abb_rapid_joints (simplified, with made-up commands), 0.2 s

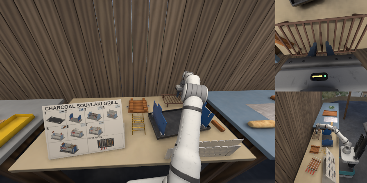R joints 28 48 55 4 69 -26, 703 -328 80, 14 -1 -99, 6 100 0, 30. Torso joints 394. Base. Camera 13 142 597, 84 -8 -54, -9 -100 0
MoveAbsJ [28.1,48.4,55.2,3.9,68.9,-25.8], v10, fine, tool0;
g_MoveTo 30.0;
Set_torso [394.4];
Set_base [0.0,0.0,0.0];

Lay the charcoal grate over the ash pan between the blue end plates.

MoveAbsJ [28.2,48.4,56.4,4.1,67.4,-26.0], v40, fine, tool0;
g_MoveTo 0.0;
Set_base [0.2,0.0,0.0];
